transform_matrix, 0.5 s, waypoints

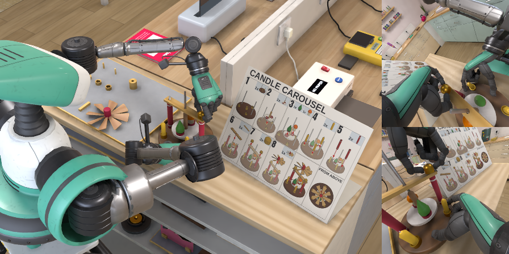R 489 58 30, 59 48 -65, 64 -77 2, 49, tips 23 4 125, 20 92 126, 6 44 72, -10 40 65, -21 39 59. L 551 33 140, 0 0 -100, 26 97 0, 12, tips 16 -28 107, 18 -65 107, 6 -45 63, -10 -43 56, -22 -42 51. Base. Camera -289 -935 1277, 47 57 -68, 77 -64 -1
right matrix: 0.491 0.640 0.591 0.489 0.425 -0.768 0.478 0.058 0.760 0.017 -0.649 0.030; gripper: 0.049; thumb: 0.023 0.004 0.125; index: 0.020 0.092 0.126; middle: 0.006 0.044 0.072; ring: -0.010 0.040 0.065; little: -0.021 0.039 0.059
left matrix: -0.965 0.261 -0.002 0.551 0.261 0.965 0.003 0.033 0.003 0.002 -1.000 0.140; gripper: 0.012; thumb: 0.016 -0.028 0.107; index: 0.018 -0.065 0.107; middle: 0.006 -0.045 0.063; ring: -0.010 -0.043 0.056; little: -0.022 -0.042 0.051
base: 0.000 0.000 0.000

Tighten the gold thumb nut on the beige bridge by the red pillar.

right matrix: 0.508 0.653 0.562 0.489 0.433 -0.758 0.489 0.058 0.745 -0.005 -0.667 0.019; gripper: 0.050; thumb: 0.015 0.003 0.125; index: 0.015 0.091 0.126
left matrix: -0.764 -0.645 0.002 0.553 -0.645 0.764 0.002 0.037 -0.003 0.000 -1.000 0.139; gripper: 0.019; thumb: 0.016 -0.023 0.107; index: 0.017 -0.069 0.107; middle: 0.006 -0.042 0.071; ring: -0.010 -0.041 0.063; little: -0.021 -0.039 0.058
